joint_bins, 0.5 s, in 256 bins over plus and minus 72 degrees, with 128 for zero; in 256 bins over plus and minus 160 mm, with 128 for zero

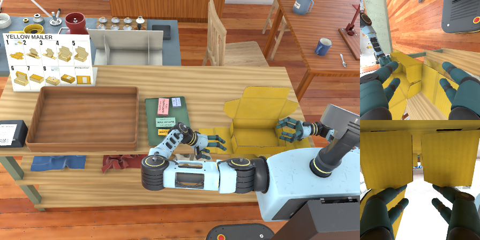R joints 15 40 -29 83 -47 71 -8, 443 -108 101, 3 100 -4, -100 3 2, 46, tips 19 -31 131, 19 31 131, -19 31 131, -19 -31 131. L joints 54 88 -83 113 -42 55 83, 344 231 98, -3 -80 -60, 1 60 -80, 80, tips 19 48 131, 19 -48 131, -19 -48 131, -19 48 131. Torso joints 699. Base. Camera -372 525 1275, 60 -10 -79, -7 -99 7

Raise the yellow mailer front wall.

128 128 128 128 128 128 128 114 127 128 128 128 128 128 128 128 128 128 128 128 125 127 126 122 138 132 115 183 128 128 128 128 128 128 128 128 128 128 128 128 128 128 128 128
